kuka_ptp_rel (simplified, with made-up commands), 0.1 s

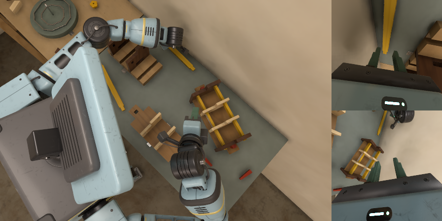R joints 99 45 -40 128 76 -88 112, 465 -138 383, 61 49 -63, 33 57 76, 36. L joints 111 20 -108 57 -105 84 -48, 658 279 82, 14 43 -89, -99 1 -15, 35. Torso joints 452. Base. Camera 289 -210 1137, 14 19 -97, 81 -59 0

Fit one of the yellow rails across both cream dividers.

L: PTP_REL {A1 -0.50, A2 -0.42, A3 0.08, A4 -1.76, A5 0.13, A6 -0.31, A7 -0.28}
